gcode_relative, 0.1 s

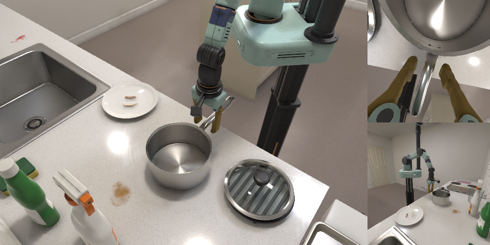R 264 251 87, -1 0 -100, 70 -71 -1, 45. Camera 378 806 666, -6 -69 -72, -100 9 -1

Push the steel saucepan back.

G91 G1 X-0.3 Y-1.2 Z17.2
